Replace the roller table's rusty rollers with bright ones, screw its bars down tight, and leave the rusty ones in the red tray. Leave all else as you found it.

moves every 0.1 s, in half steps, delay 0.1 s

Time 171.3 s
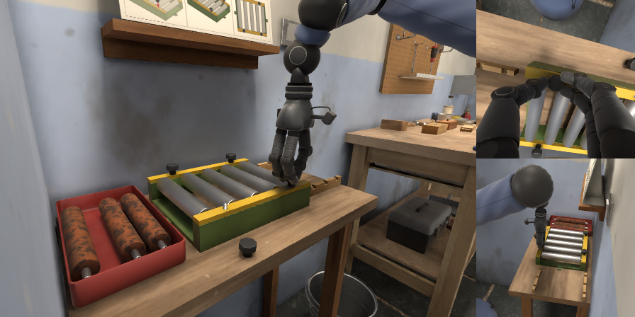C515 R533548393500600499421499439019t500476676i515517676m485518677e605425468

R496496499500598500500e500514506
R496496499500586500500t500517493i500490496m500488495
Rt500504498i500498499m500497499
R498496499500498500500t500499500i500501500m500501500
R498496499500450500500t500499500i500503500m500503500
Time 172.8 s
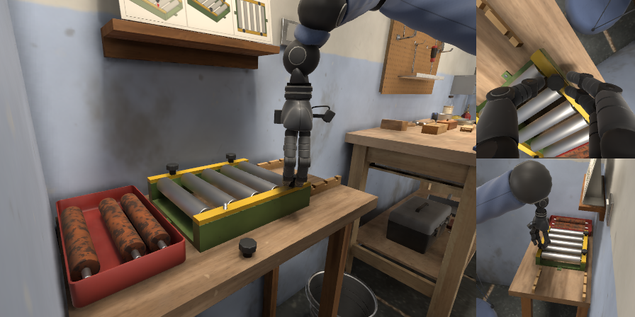C515 R533548393500600499510499401038t500468677i515529678m485529678e605421465

R503498499500402500500e506488496
R501498498500404500500
R501496498500404500500
R501498498500404500500e504490495
R501498498500404500500
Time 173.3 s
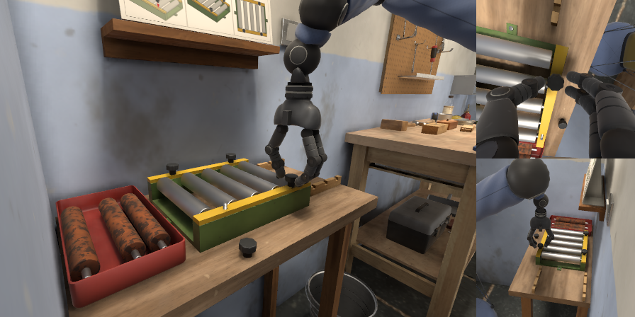C515 R533548393500600500584500446039t500468677i515529678m485529678e606417463

R501496498502404501500
R501498498500404500500e504490495
R501498498500404500500
R501498498500402500500e504488493
R501498496500402500500
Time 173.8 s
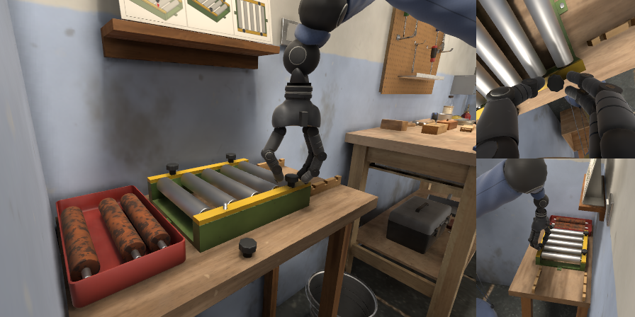C515 R533548394500600500592500540039t500468677i515529678m485529678e606414460

R501496498500404500500
R501498498500404500500e504490495
R501498498500404500500
R501496498500404500500e503486491
R501496498500404500500
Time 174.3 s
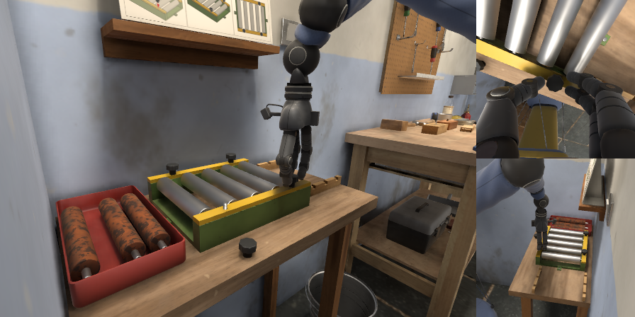C515 R533548394500600500526500596039t500468677i515529678m485529678e607410458

R499498497499404502500e503490492
R499498497499404502500
R499496497500404500500
R501498496500416500500t500507500i500493500m500494500e499490489
R501498496500450500500t500512500i500488500m500489500
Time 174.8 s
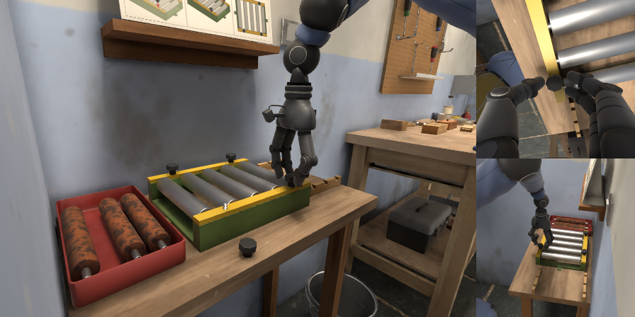C515 R533548394500600499444500583036t500470677i515528678m485528678e607406455

R501498498502480501500t500511500i500489500m500489500
Rt500503498i500499499m500500499
R500498500500500500500t500511494i500496496m500496497
Rt500521490i500489494m500489495
Rt500525488i500486494m500486494
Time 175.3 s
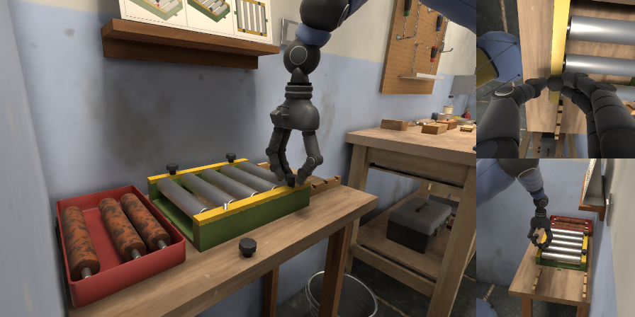C515 R533548393500600499437500577022t500475676i515519676m485520676e607406454

R498496499502516501500t500528488i500484494m500484494
R497496501502552501500
R499494502500586500500e503518516
R499496502500598500500
R499496502500600500500e503516516
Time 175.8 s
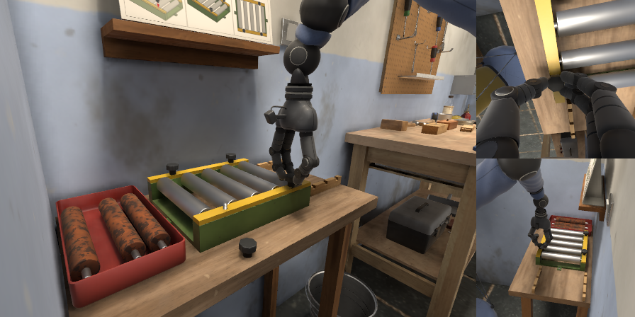C515 R533548393500600499474500597019t500477676i515517676m485519676e606409456

R500494500500602500500
R502496501502602501500
R502496501502600501500e501516515
R502496501500600500500
R502496501500602500500e502514513
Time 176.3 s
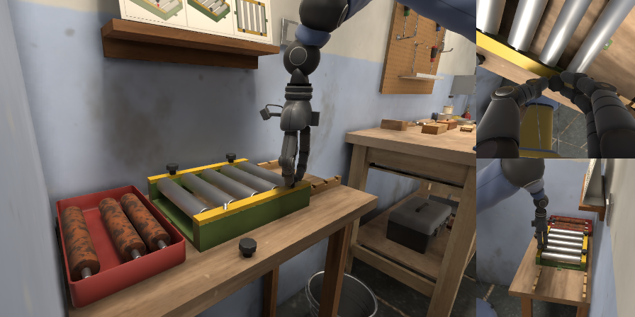C515 R533548393499600500566501575019t500477676i515518676m485519676e606412460

R503496499500602500500
R503496499500600500500
R503496499500600500500e502516511
R503496497500600500500
R503496497500600500500
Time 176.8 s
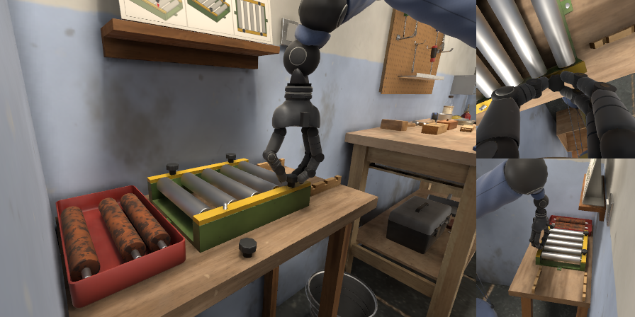C515 R533548394499600500600501494019t500477676i515518676m485519676e606416462

R503496497500600500500e499516510
R501496496500600500500
R502496494500602500500e497514509
R501496496500602500500
R499496496500600500500e497516509
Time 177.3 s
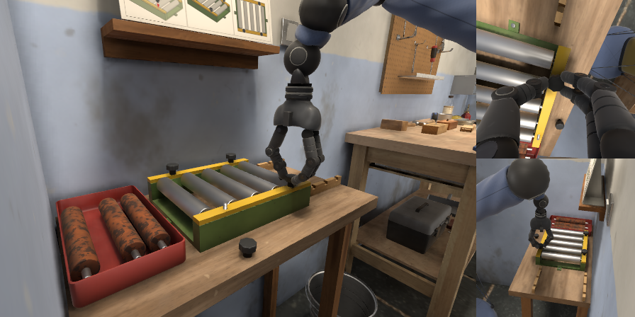C515 R533548394499600500564500423019t500477676i515518676m485519676e605419464

R499496496500600500500
R499496496500600500500e499516508
R497496495500600500500
R497496495500600500500e497514508
R497496495500600500500
